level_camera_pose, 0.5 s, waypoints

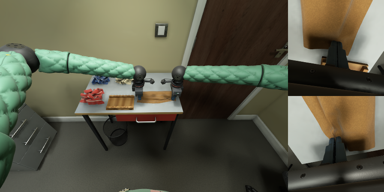R 202 608 558, 0 100 0, 0 0 100, 2. L -31 607 559, 0 100 0, 0 0 -100, 0. Base. Head 0 46. Camera 1421, 0 72 69, 100 0 0
R550652389500600500500500600002 L492652390500600500500500400000 B500500500 E500500

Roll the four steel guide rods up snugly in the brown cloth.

R550653390500600500500500600000 L492651390500600500500500400005
